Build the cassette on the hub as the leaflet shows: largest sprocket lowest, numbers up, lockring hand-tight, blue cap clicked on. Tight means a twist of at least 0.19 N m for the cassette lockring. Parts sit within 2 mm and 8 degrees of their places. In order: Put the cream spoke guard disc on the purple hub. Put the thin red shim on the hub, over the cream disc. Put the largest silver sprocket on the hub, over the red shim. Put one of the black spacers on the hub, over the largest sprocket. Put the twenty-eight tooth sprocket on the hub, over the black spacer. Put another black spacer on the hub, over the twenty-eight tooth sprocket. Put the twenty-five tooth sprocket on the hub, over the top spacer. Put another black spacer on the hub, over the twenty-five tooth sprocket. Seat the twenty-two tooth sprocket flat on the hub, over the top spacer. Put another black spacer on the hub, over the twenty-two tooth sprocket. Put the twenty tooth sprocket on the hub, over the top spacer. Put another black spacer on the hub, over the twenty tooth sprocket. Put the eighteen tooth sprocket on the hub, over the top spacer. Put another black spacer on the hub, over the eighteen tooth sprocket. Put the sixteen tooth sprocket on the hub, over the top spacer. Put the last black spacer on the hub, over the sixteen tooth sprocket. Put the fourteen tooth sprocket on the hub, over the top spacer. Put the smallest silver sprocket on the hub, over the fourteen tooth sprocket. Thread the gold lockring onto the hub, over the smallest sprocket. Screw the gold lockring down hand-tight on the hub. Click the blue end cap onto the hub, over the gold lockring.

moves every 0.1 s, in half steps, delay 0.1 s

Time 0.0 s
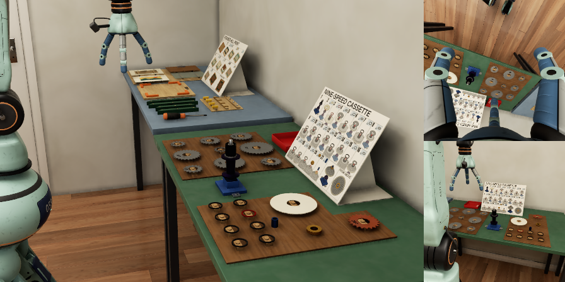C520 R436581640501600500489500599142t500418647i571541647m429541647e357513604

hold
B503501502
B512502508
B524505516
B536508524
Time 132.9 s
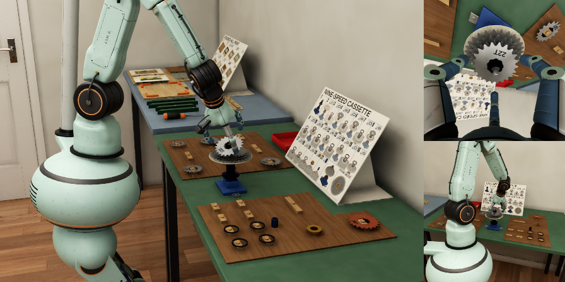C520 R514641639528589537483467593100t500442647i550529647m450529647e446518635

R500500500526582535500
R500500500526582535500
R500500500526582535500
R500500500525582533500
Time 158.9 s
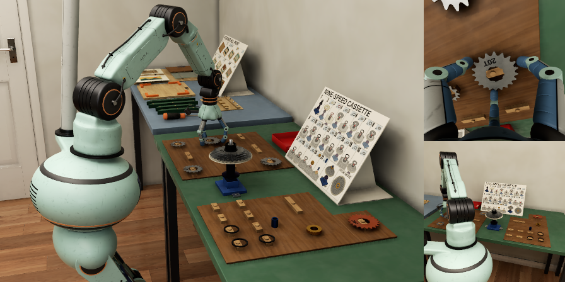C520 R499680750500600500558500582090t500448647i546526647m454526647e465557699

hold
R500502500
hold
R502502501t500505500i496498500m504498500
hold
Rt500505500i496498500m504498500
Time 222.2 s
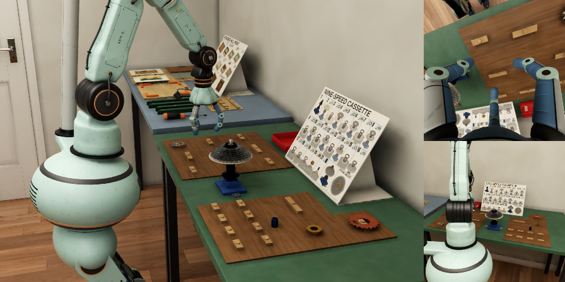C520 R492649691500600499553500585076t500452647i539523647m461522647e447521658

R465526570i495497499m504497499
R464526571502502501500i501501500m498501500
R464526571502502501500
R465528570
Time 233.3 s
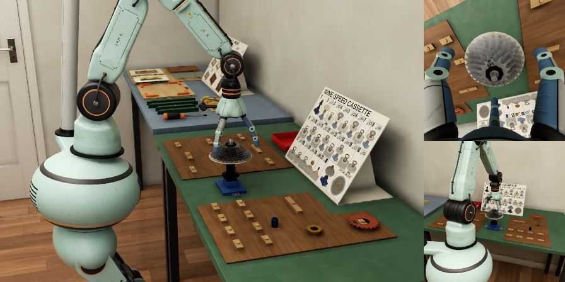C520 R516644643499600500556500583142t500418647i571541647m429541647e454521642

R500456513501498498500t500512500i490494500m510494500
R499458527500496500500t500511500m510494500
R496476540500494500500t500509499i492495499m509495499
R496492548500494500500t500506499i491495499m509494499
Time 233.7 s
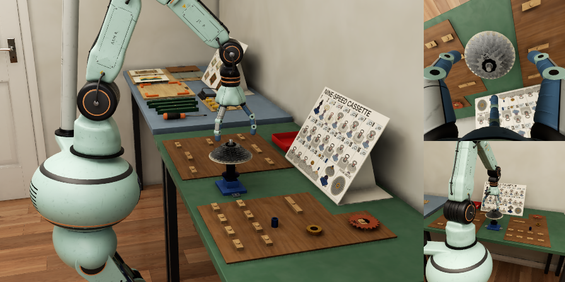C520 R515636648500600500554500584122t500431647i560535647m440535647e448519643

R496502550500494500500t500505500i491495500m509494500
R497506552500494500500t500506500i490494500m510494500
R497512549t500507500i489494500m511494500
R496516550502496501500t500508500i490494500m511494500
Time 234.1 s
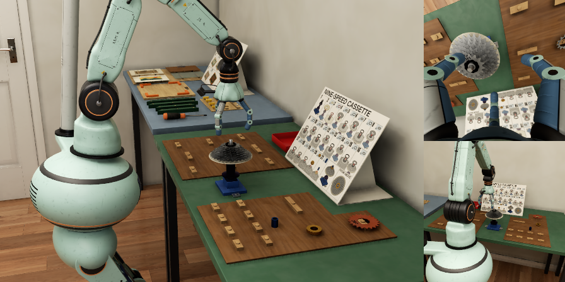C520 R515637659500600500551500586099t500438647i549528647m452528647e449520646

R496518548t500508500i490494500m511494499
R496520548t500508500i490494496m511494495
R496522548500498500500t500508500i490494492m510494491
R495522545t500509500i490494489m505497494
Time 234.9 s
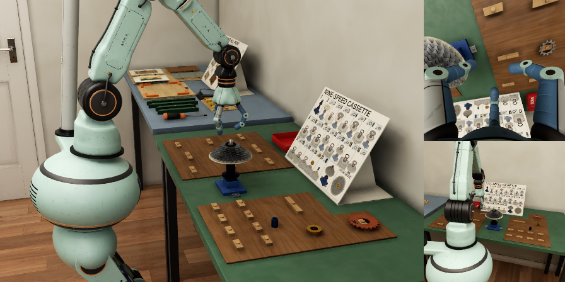C520 R513646679500600500548500588056t500462640i530517636m470518636e456524654

R494522546t500504496m501499500
R497522546502498501500t500499503i497499499m503498499
R497524546t500499501i500500499m501500500
R497522546t500501499i499500500m501500500
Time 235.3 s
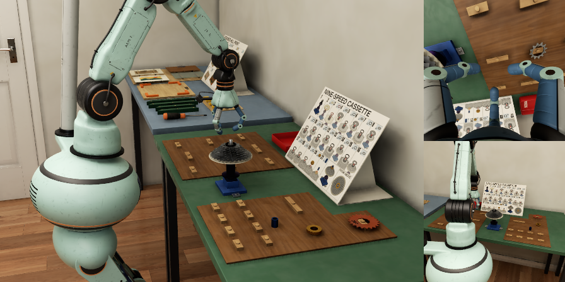C520 R512651689500600500547500588052t500464639i528516635m471516635e459527660

R494522546t500502496i501501500m499501500
R495522545501498498500
R495522545
R496522548500498500500
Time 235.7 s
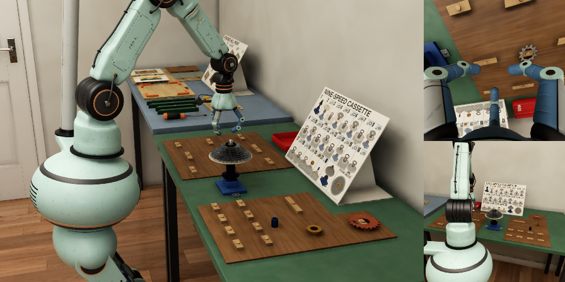C520 R511656699500600500546500589052t500466635i529517635m471517635e462531666

R497522546
R497524546
R497522546501498498500
R495522545
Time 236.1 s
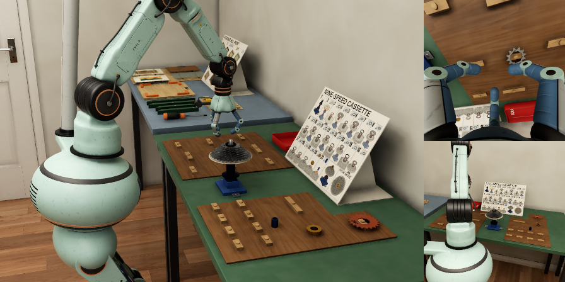C520 R511661710500600500546500589052t500466635i529517635m471517635e465536672

R494522546500498500500
R495524545
R496530540502498501500
R498536532
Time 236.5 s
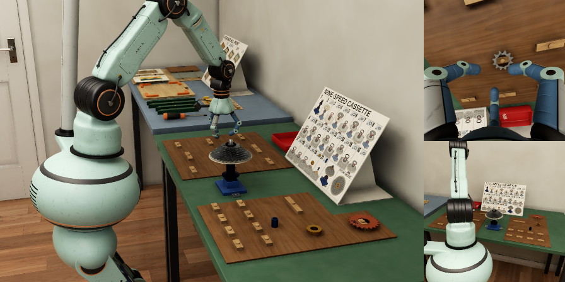C520 R510666719500600500544501590052t500466635i529517635m471517635e467541679

R499538520
R500534510
R499520504
hold
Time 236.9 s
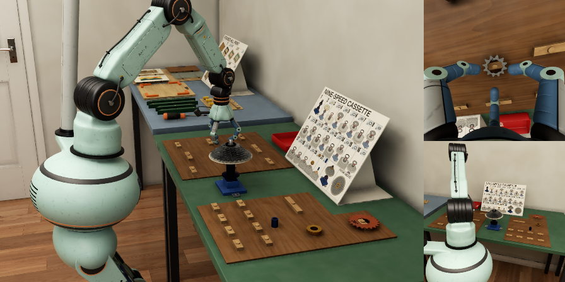C520 R510673722499600500544500590052t500466635i529517635m471517635e469545683

hold
hold
R500518500
R500534500
R500538500
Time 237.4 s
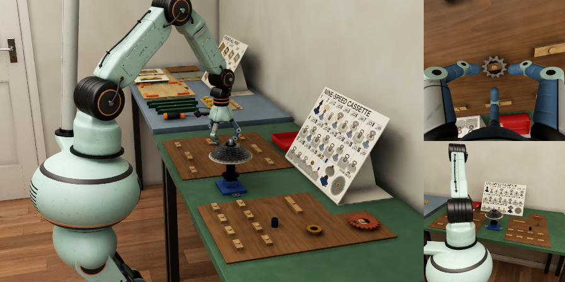C520 R510676722500600500544500590052t500466635i529517635m471517635e471548684

R500532500
R500520500
hold
hold
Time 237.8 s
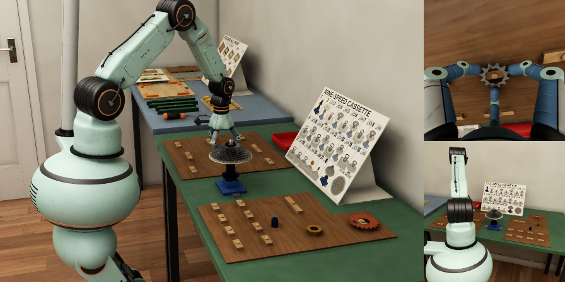C520 R510681722500600500544500590052t500466635i529517635m471517635e472550685

Rt500504497i496497497m504497497
Rt500505497
hold
Ri497498499m504498499
Rt500497502i499500500m504498500
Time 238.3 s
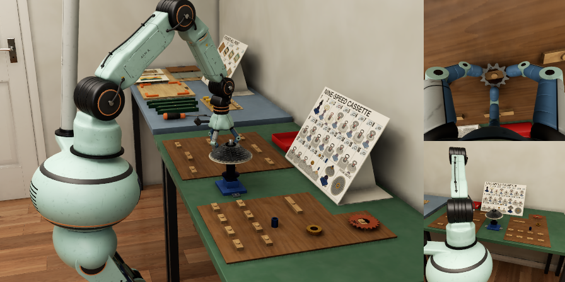C520 R510681722500600500544500590044t500470633i526515633m474515633e472550685

Rt500498501i498499499m502499499
Rt500501500i495497497m504498497
R498502499
Rt500504498i493497497m505497498
Rt500504498i493496497m506497498
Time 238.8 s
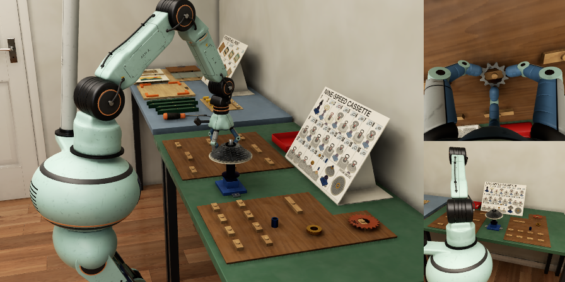C520 R509681722500600500544500590044t500468633i526515632m475514632e472550685

Rt500505498i492496497m507496498
Ri492495497m508496497
Rt500506498i491495496m509495496
R500498500
R500486500
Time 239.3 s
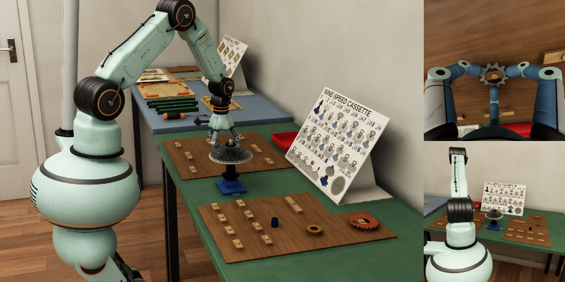C520 R509681722500600500544500590044t500468633i526515633m475514632e472550685

R501468498
R502442491500502500500
R502426478500504500500
R505428448500504500500
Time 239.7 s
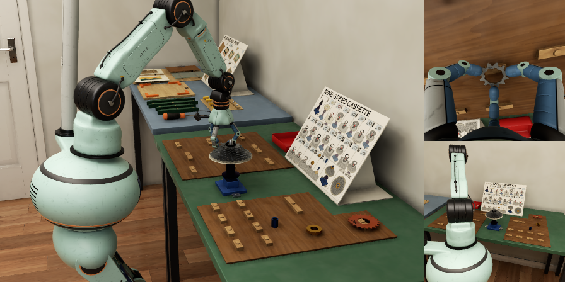C520 R510674721500600500545500589044t500468634i526515633m475514632e470546682

R509440418500504500500
R508448402
R508448402499504502500
R508448402497504500500
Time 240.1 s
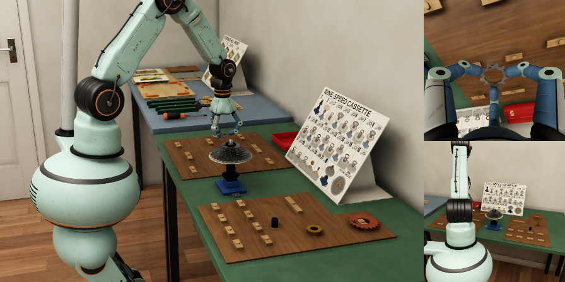C520 R511659703500600501547499588044t500468634i526515633m475514632e463532666

R510450401497504500500
R510450401499504502500
R510448401499504502500
R510448401498504499500
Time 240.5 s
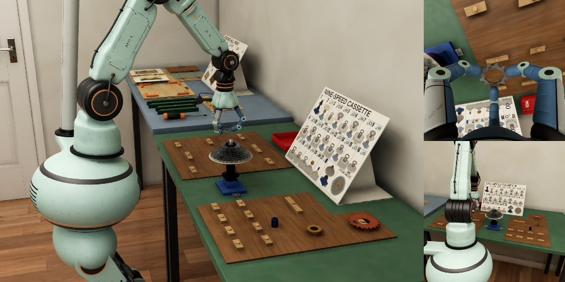C520 R513648681500600501550499586044t500468634i526515633m475514632e456524654

R508450402498506499500
R508456399497506498500
R511462396497504495500
R508480402494504488500
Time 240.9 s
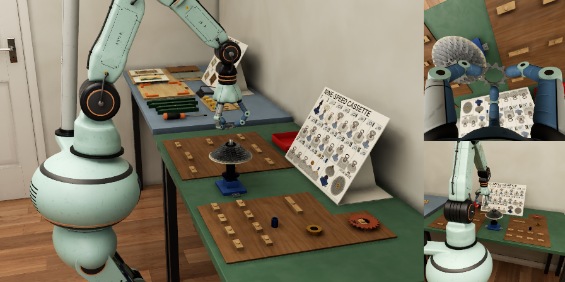C520 R515638660502600501553499585044t500468634i526515633m475514632e447519645

R505498413492504481500
R504518440492504484500
R502536468496502492500
R504542488
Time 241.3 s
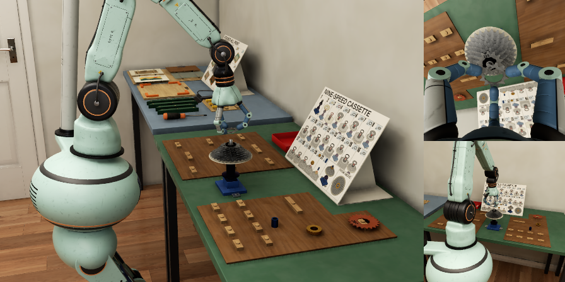C520 R516638644512599497555496583044t500468634i526515633m475514632e444518643

R502538497498500499500
R500522500
hold
hold
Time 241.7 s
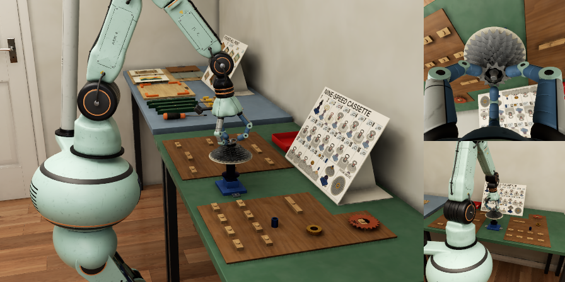C520 R516645643513599497555496583044t500468634i526515633m475514632e449520643

R500500500
hold
R500504500499500502500
R500506500
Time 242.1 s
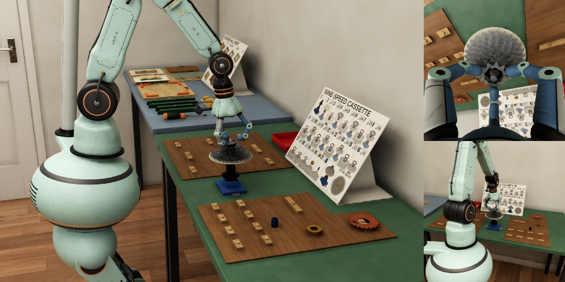C520 R516645643513599496555496583044t500468634i526515633m475514632e449520643

R502506501497496500500
hold
R500502500500502500500
R501502498502508501500
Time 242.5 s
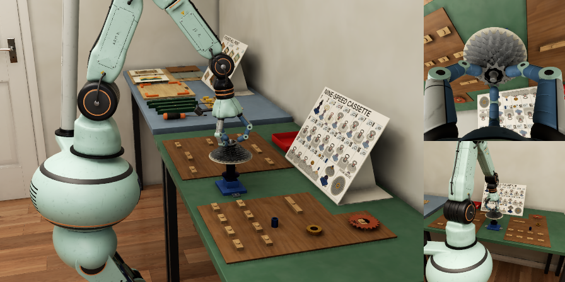C520 R516646643512599495555497584044t500468634i526515633m475514632e450520643

R503502500500504500500
R503500500500498500500
R504500498502496507500
R504502498504498514500
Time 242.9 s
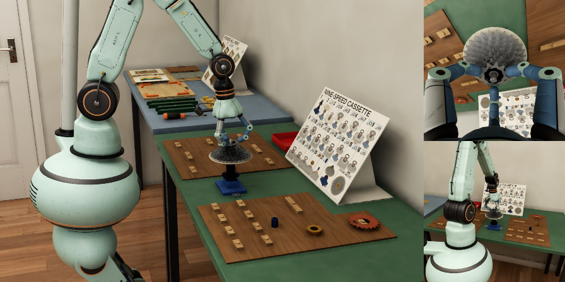C520 R516646643510599496555498583044t500468634i526515633m475514632e452521643

R506504499504500518500
R503504500504500518500
hold
hold
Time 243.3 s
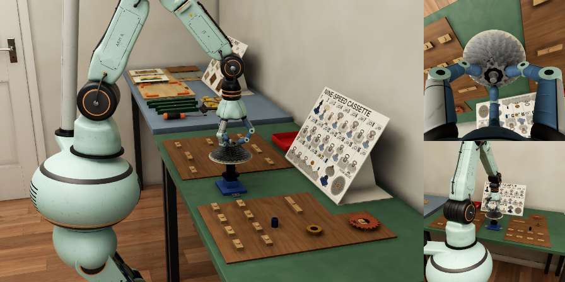C520 R516647643499600498555502583044t500468634i526514633m475514632e456523643

hold
Rt500503499i495497498m505498498
Rt500499500i500499500m501500500
Rt500499501i501501500m499501500
hold
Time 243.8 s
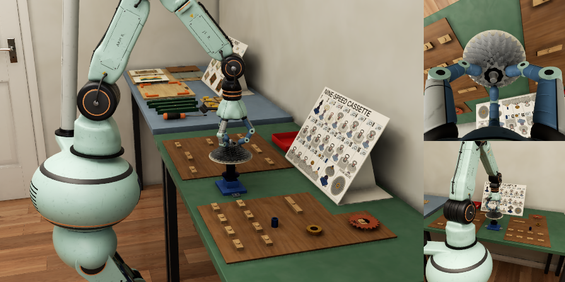C520 R517647643499600498555502583044t500467634i526514633m475514632e456523643

Ri501501500
Rt500501499i502501501m497502501
hold
R500490500i501501500
R500474500503500500500
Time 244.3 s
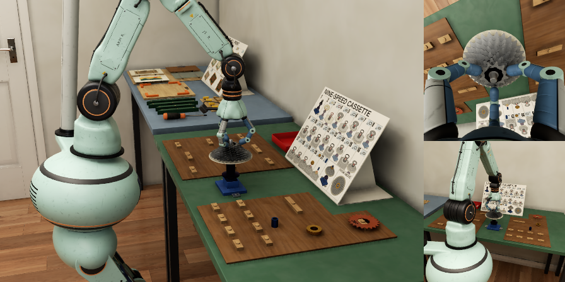C520 R517646643499600498555502583048t500468634i528516633m472516633e456522643

R506456489504498498500t500500499m500500499
R518444474501496498500
R532456449500492500500
R549486429500488500500
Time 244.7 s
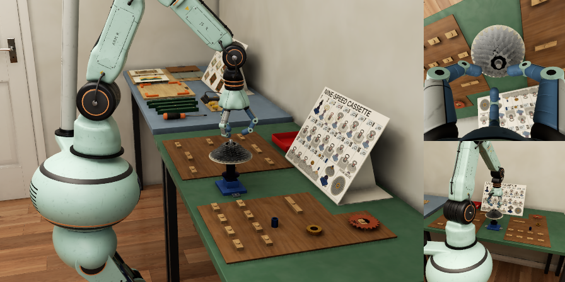C520 R520636637500600500552500585048t500468633i528516633m472516632e452521640

R559512416500490500500
R561528413500494500500
R561536413
R560540417498498499500
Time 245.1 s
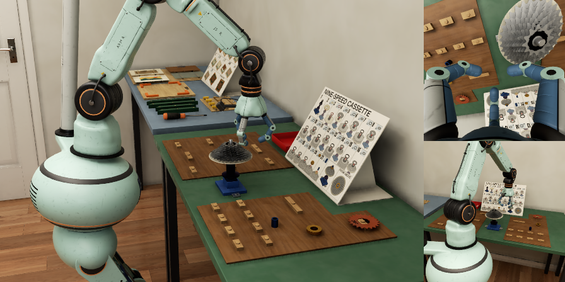C520 R533641618499600501548500588048t500468633i528516633m472516632e465527633

R560542417498496499500
R559542416
R560542415498498499500
R561542416498498499500
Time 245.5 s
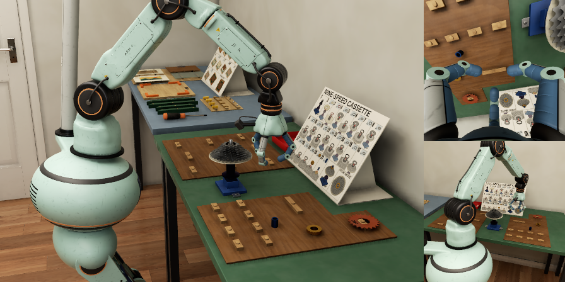C520 R546649600499600501546500589048t500468633i528516633m472516632e479539624

R561542416498496499500
R561542416
R560542417500498497500
R560542417500498497500
